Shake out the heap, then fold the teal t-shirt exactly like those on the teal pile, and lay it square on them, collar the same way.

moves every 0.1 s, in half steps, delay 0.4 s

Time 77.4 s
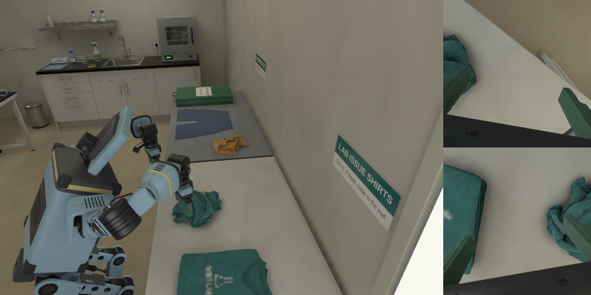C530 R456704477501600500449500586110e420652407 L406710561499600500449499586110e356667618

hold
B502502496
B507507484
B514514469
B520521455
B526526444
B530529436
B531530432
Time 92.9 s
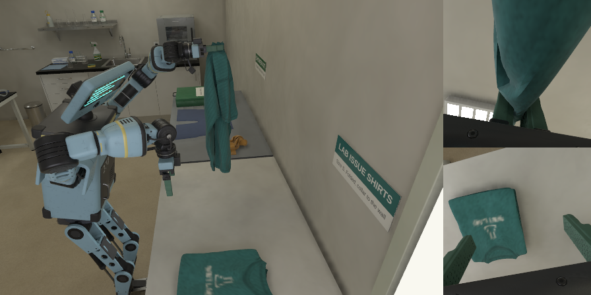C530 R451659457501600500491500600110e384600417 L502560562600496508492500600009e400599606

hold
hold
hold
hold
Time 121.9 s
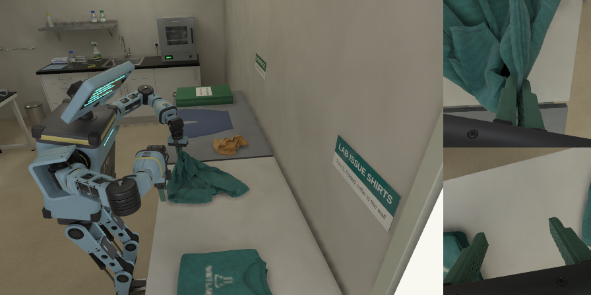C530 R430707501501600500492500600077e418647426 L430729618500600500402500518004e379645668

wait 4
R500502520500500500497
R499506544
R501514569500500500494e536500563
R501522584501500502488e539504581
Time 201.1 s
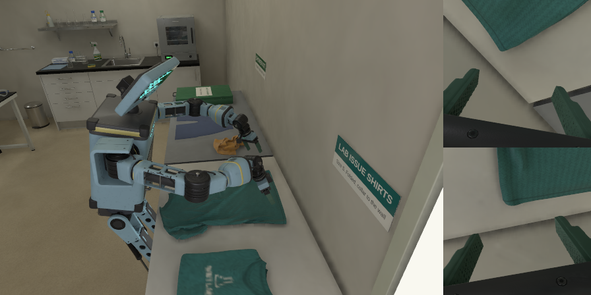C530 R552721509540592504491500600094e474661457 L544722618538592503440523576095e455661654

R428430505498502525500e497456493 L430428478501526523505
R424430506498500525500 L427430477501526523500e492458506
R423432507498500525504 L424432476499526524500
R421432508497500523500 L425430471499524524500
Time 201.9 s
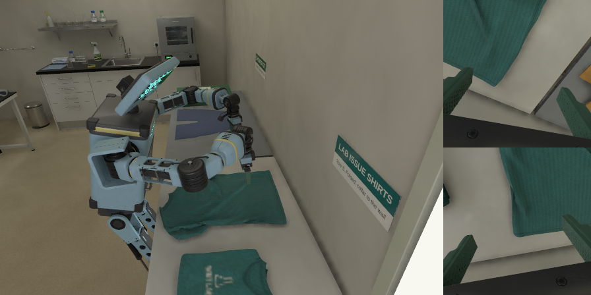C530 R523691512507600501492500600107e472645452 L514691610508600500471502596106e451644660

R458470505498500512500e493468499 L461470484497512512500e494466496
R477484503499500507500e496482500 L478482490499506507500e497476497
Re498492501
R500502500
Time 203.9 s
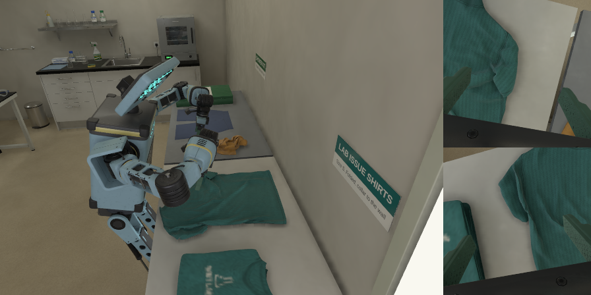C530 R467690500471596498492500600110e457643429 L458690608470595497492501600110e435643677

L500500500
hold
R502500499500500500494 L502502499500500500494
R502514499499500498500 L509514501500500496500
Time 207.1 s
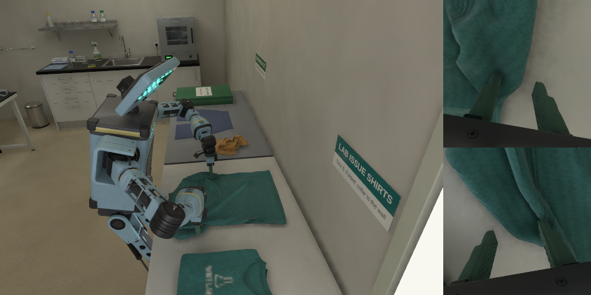C530 R467759493500600499509501600049e451673425 L476759613500600500491500600040e438672672

hold
hold
hold
R499506498498500501491 L498510501503500501492
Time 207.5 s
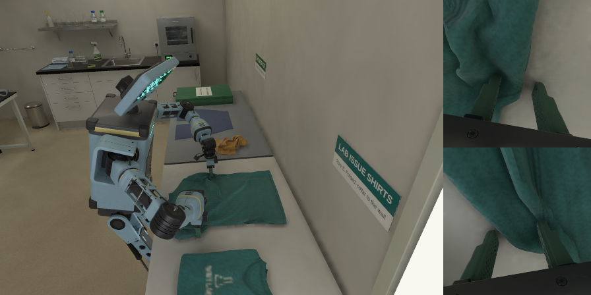C530 R467762493500600500509500600049e451674426 L476761613501600500491500600040e438673672

hold
hold
hold
R501506497496500502490 L498510505503500501492
hold
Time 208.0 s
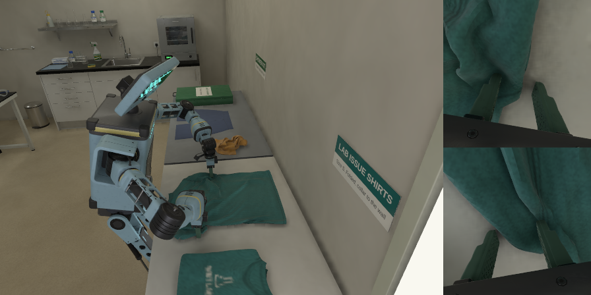C530 R467762493500600501509499600041e450674426 L476761613501600499491501600034e438673672

R500506496497500499497
R500506496497500499490
hold
R500506496496500502509
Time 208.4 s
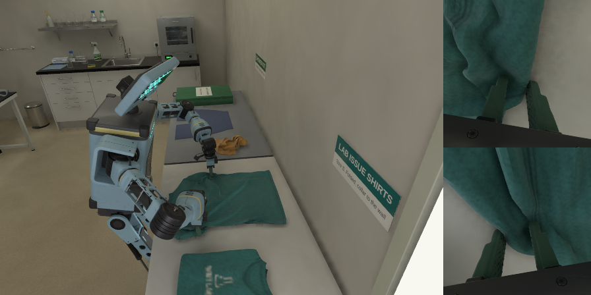C530 R467762493500600501509499600030e451674426 L476761613501600499491501600025e438673672

hold
hold
R500506500498500501490 L498510505503500501490
hold
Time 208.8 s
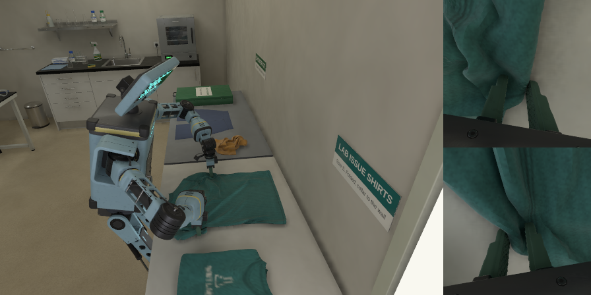C530 R467762493500600501509499600021e450674426 L476761613501600499491501600025e438673672

hold
hold
R498506496498502501490 L498510505503498501492
L498510505503500501492
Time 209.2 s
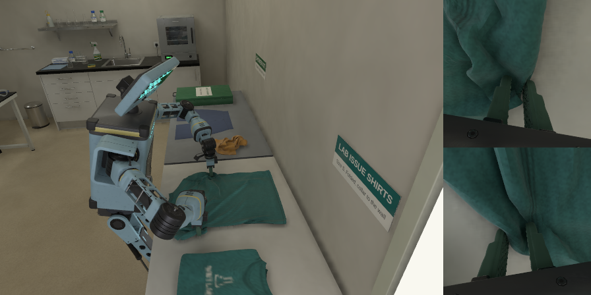C530 R467762493500600501509500600020e451674426 L476761613501600499492501600016e438673672

L498510505503500501503
hold
R499506498498500501495 L498510505503500501495
R499506498498500501495
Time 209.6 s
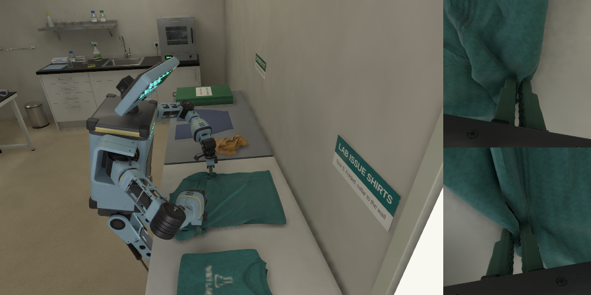C530 R467762493500600501509499600010e451674426 L476761613501600499491501600006e438673672

hold
hold
hold
R500506496498500501490
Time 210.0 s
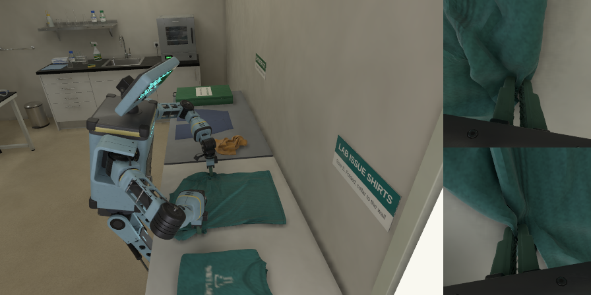C530 R467762493500600501509499600004e451674426 L476761613501600500491500600004e438673672

hold
hold
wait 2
R499492494 L497496503501498502500
R499476492497504499500 L495480504501496502500
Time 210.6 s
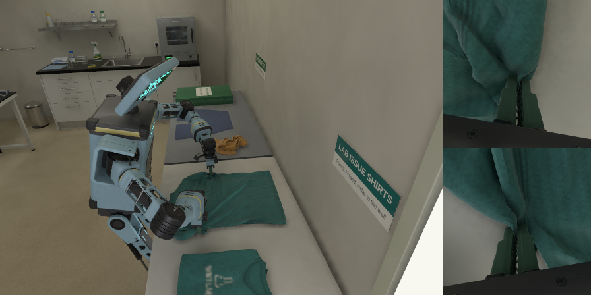C530 R467762493500600501509499600004e450674426 L476761613501600500491500600004e438673672

R496456491499506498500 L493458505501492502500
R494442485500508500500 L489442509500488500500
R491438480499514503500 L481438512500482500500
R489442479497518503500 L475442517502476504500
R487448475498518505500 L470448521501472506500
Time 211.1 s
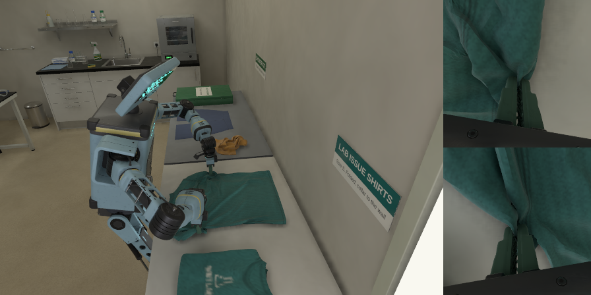C530 R467758492500600500511500599004e450673425 L476758614500600500489500599004e437672673

R486454473499518507500 L463454525499470507500
R484460472499520507500e474476480 L459460526501468508500
R482466473497522508500e477476482 L457466527501468508500
R482476473497522508500 L457476527501466508500
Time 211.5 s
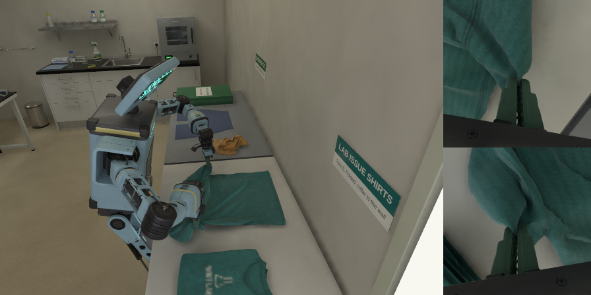C530 R465745488499600499522501598004e445667419 L472745617500600500474499597004e433666678

R482486473499522507500 L456488525501466508500
R482494473499522507500 L457496522501466506500
R479500472496520506500 L458500520502466506500
R477502473495520504500 L460500519502466506500
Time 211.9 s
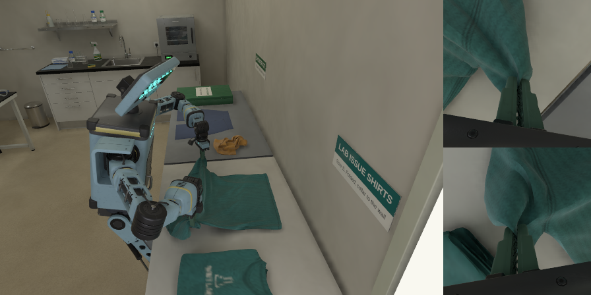C530 R461736482494600499537503593004e439662414 L463736623494600500451497587004e424662684

R478502474497520503500 L462500518504466505500
R479500476497518503500 L463500516504470505500
R480500478497516503500 L468502511504474505500
R484500483497514503500 L476502510503480503500
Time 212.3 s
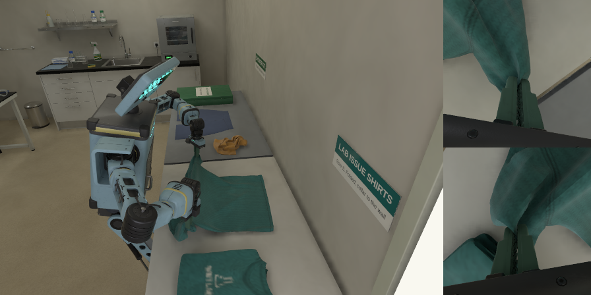C530 R457735476489599499551507586004e432660410 L453735627490599499430494571004e415661688

R490502487496510502500 L482502510503486503500
R494502492 L492502508503492501500
L498500505
R500500496
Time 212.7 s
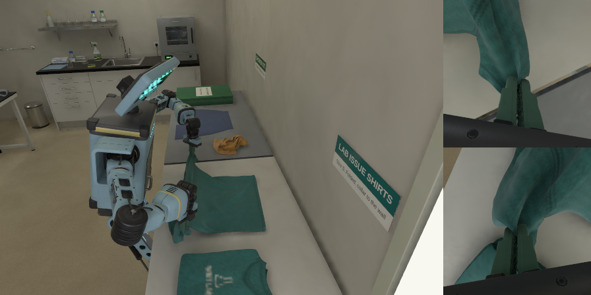C530 R452735471487599499562509578004e425659407 L446735630487599499417490554004e408661690

hold
hold
hold
hold
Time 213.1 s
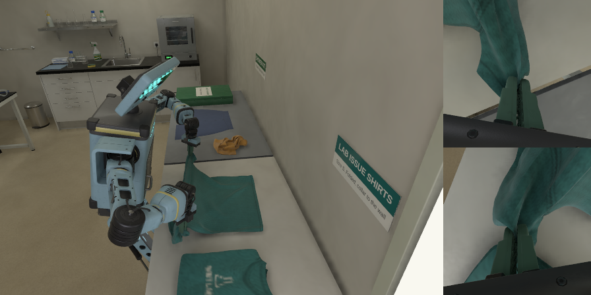C530 R451735471486599499564510576004e424659407 L444735631487599498414489550004e406661691

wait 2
R512506497497502499500 L504508505502498499500
R526514500498504496500 L509514507504496498500e508498499
R538522501498506496500 L512522508503496497500e509502496
R546530502498508494500 L515528509504494494500e506506498
R549536503497508493500 L512536508504492494500e506508498
R549538503499508492500 L510538509504492494500
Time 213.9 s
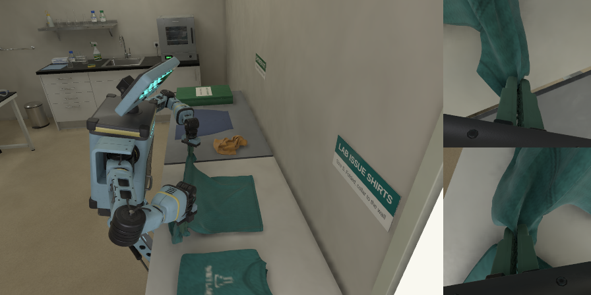C530 R453735471487599499565509576004e424659407 L444736631487599498413490549004e406661691

R545540505499508492500 L506542508504492494500
R543542504499508492500 L501544508504492494500
R541546504499508492500 L501546508501494493500
R536548504499508492500 L501548506501494493500
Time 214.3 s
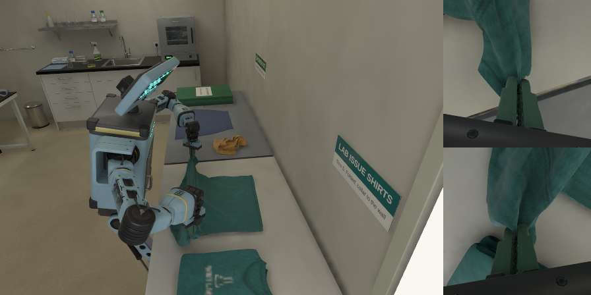C530 R462742472491600499569507572004e430661410 L447742632491600499411492544004e407662690

R529544503497508493500 L498546505504494494500
R525538502498506494500e521512515 L498540505502494495500
R520532502500504496500e518508512 L497532508503494497500
R515524500498504496500 L496524506
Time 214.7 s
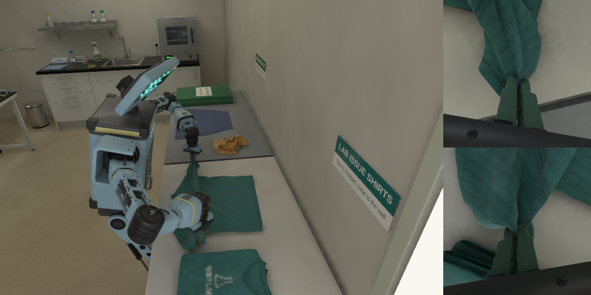C530 R471752473495600500574503567004e436665413 L447752632496600499408496539004e408665690

R507514497 L498514505502500499500
hold
L500502504502500499500
hold
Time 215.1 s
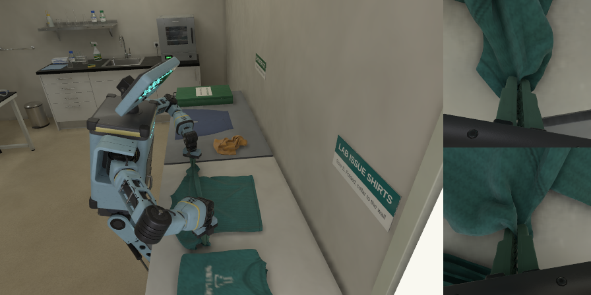C530 R476759474499600500576501564004e441668416 L446759633499600500406499534004e408668689

hold
R503500497499500498511 L500504504503500501511
hold
L500502504
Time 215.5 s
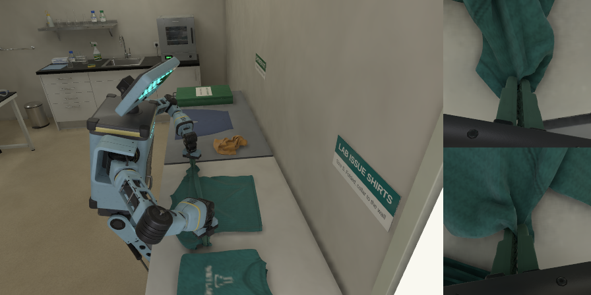C530 R476760474499600500577501564004e441669417 L446760633500600500406500534004e408669689

hold
R501500502500500500515 L502500499500500500516
hold
hold
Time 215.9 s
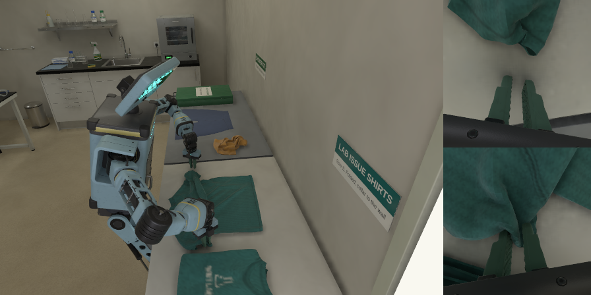C530 R476760474500600500577500564015e441669417 L446761633499600501406499534015e408669689

hold
hold
hold
R498480501500498500510 L500480500499500498509
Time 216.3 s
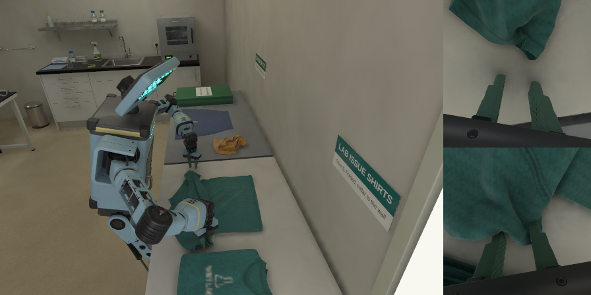C530 R476760474500600500577500564030e441669417 L446760633499600501406499534031e408669689

R499458503499498498527 L498456501499502498526
R498432505500496500500 L497430499499504498500
R495416509501494502519 L498416496498508501522
R493414509500486504500 L505414491498516505500
R490424513499478507510 L507422486499526507510e509472501
R491436515499474509500 L508434483499532509500
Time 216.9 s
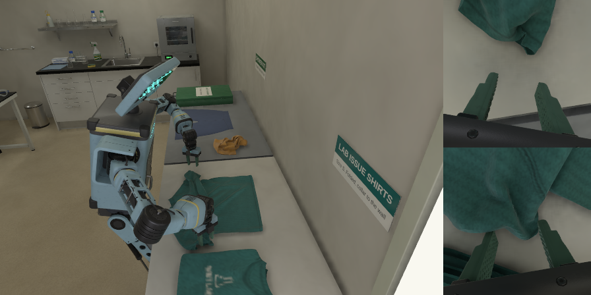C530 R476754474500600500576500565056e440668416 L446754633500600500406500535055e406667690

R492446512500472511508 L509446485498532510509
R490452513500474511500 L508454483498532510500
R490454513499474509510 L510454483498532510510
R493456514499474509500e517480508 L510454483497532508500
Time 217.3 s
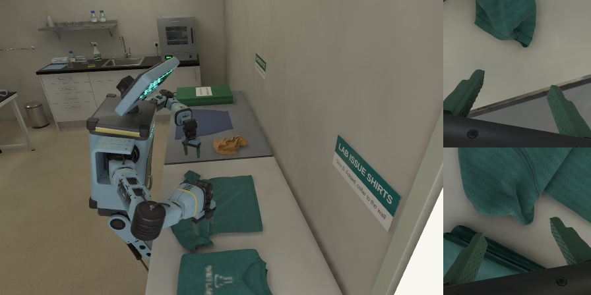C530 R474736477497600500567502574080e438662414 L447735631497600499413498549079e404661692

R493454514502474510503e517478510 L510454483497532508503
R491452515502474510500 L510452483495532509500
R494450516502474510500 L512450482495530509500
R494448516505474511500 L511450480495530509500e533478486
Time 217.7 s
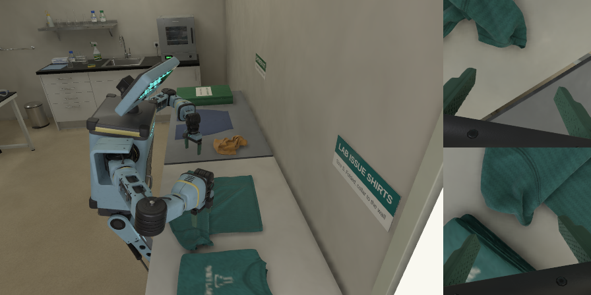C530 R472725480490600499551506586098e441658415 L449725627490599499428493569098e410658690

R494450516505474511505 L510452478493530509504
R494454516503474512500 L513452479491530510500
R493456518504474514500 L513454479492530512500
R493456518505474513500 L512456477491530510500
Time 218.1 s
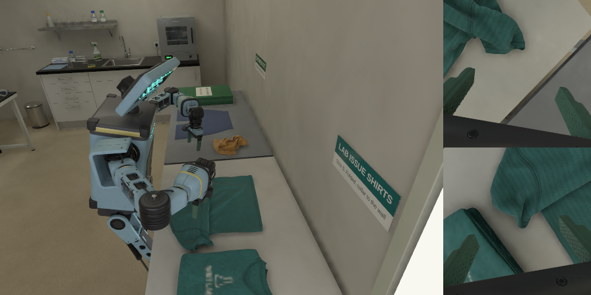C530 R471714484483599498532507595101e444654417 L452714623484599498447492584101e416655688

R494458516505476511503 L512460477491530510504
R493464514505478511500 L511464480493528509500
R495472515505480511500 L510470483493522509500
R498480510504486509500 L507478486494516507500
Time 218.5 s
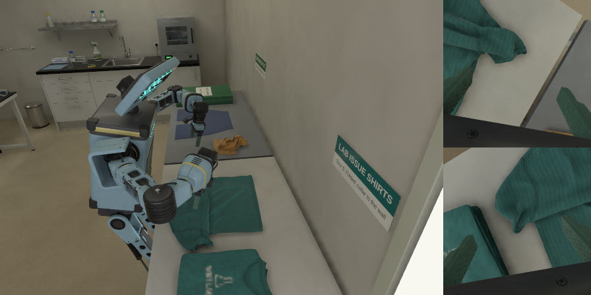C530 R469703488475597498511505599106e448651420 L455703619475597497468495595105e423651685

R499484507502490506500 L504484490495512504500
L502492495
R499498503501498502500 L501498497500502500500
L500500500
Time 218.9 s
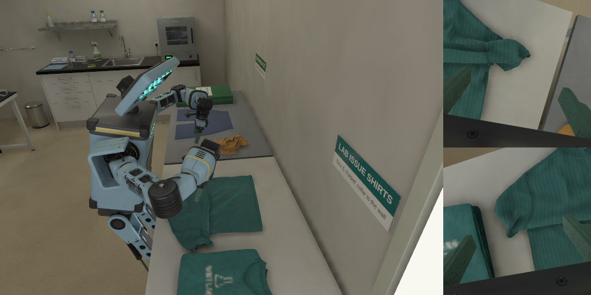C530 R468696491468595497494502600109e452648424 L457696614468595497487499599109e430649680

R500500500
hold
hold
R492512501497508499496 L495512493503494501496
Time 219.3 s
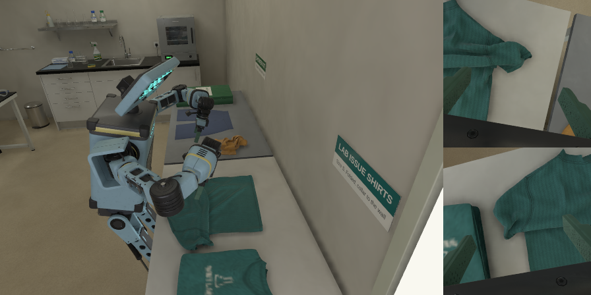C530 R468695492466594497491500600109e453648425 L457694613467594497492500600109e432648679

R486524504495516498486 L489526485505486502485e507502495
R478538505493522499500 L483540475507478501500e508506494
R472550505491528499490 L479548470509472501490e510512493
R467556505488532498500 L475556467512470502500
R467554505490532498489e493514494 L475556467512468502489
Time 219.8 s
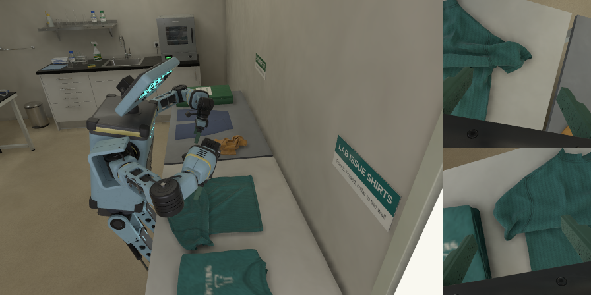C530 R467696492466594497495502600098e453648425 L457696613466594497488499599099e433648679

R466556506490532498500e494514496 L476556469509468501500
R466558506490532498489 L474558470509468501489
R466558506490532498500 L474560470512468502500
R467558505488532498495 L475560472512468502496
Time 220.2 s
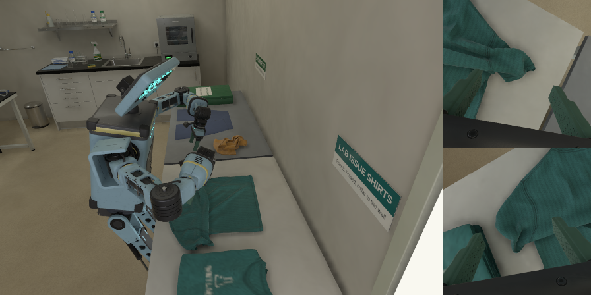C530 R460707493466594497517510598078e452652424 L452707606466594498468490594078e436651677

R468560507490530498500 L475560472509468501500
R466560508492530497500 L476560473510468498497
R466560508491530495500 L476560475509468496500
R468560507491530493495 L475560476508468494500e513530484
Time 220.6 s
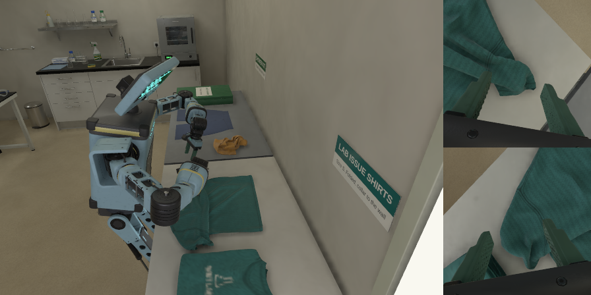C530 R453720494466594497540517590058e451656423 L446720599465594498446482582058e439657673

R468560507492528492500e502528504 L477560477509468492500
R470558506493528490500e500526504 L478560479511470489496
R472552505495526489500 L481552480509472490500
R476546504494522492497 L482546484507476491500
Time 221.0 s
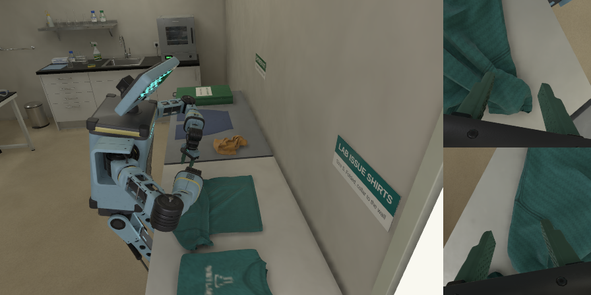C530 R446734496468595498560522576053e451663424 L440734593468595496427478565055e442664670

R483536505495516493500 L486536488505482491500
R486526504498510496500 L491526493504488494500
R494514501499506498500 L497514497501492497500
hold
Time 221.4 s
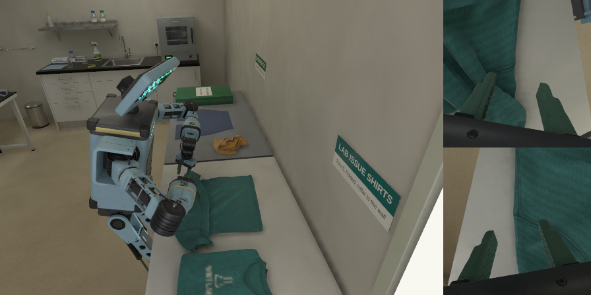C530 R439746497474596498576522561050e451670425 L436746589475597497413479546051e445672665

R500500500 L500500500500500500500
hold
L500502500
R499506498500500496500 L501506502502500495500
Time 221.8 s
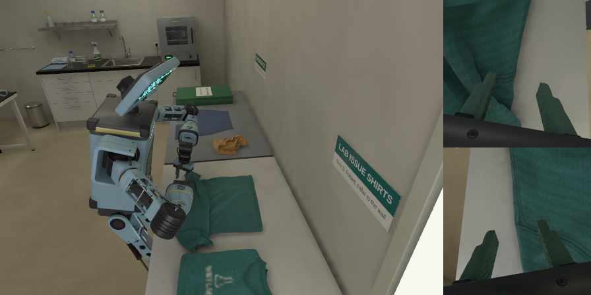C530 R437751498476597498581521555050e451674426 L434751588479598498409482538051e445677663

R498516496501500491500 L499514503502500488500
R496526495503500486500 L498524501503500481500
R493534494503500481500 L500532500504500479500
R496536495502500480500 L500538500502502480500
R499534498502500480500 L502538499502500484500
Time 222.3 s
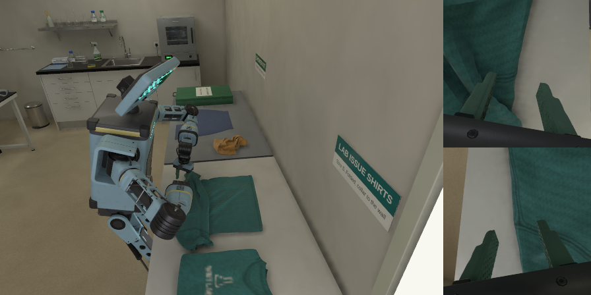C530 R436752497478598498581519555050e450674426 L434752588482598498409484538051e445677663

R500526500502500484500e495516504 L503530501501500491500
R501516502502500490500 L503520501500500496500
R501506502500500496500 L501510502
L498506501500500500500
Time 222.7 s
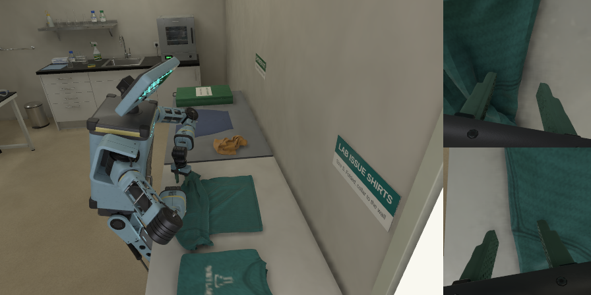C530 R435759496492600499583507555050e447679425 L434759588497600500408497538051e444682662

hold
hold
R499502498500500500491 L499506503501500502489
hold
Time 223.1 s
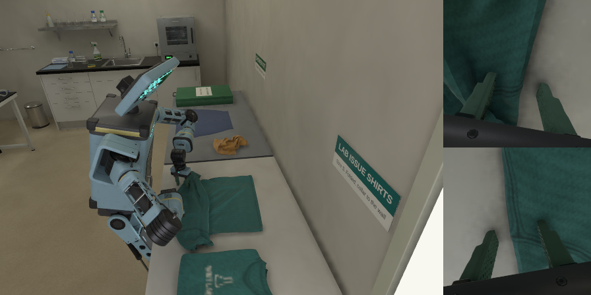C530 R435762496499600500583501556050e447681425 L434762588500600500408500538051e443685661

hold
R500502500499500503500
R499502498499500503489 L498506501501500502490
hold
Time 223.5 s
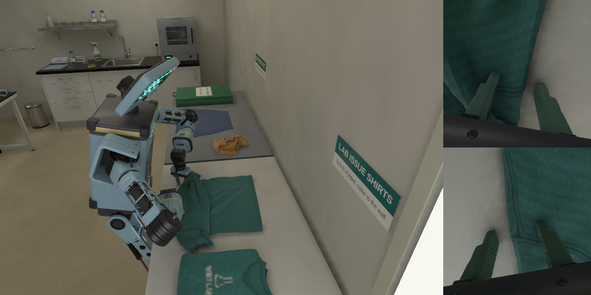C530 R436762496499600500583500556042e446681425 L434762588501600500408501538041e443685661

L496506502502500504497
hold
R497502499498500501490 L496506502501500502490
L496506502501500502490
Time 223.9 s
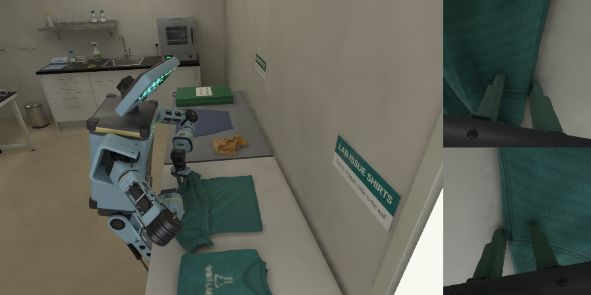C530 R436762496499600500583501556030e446681425 L435762588501600500408501538031e443685661

hold
hold
R499502498501500502490 L497506503501500502491
hold
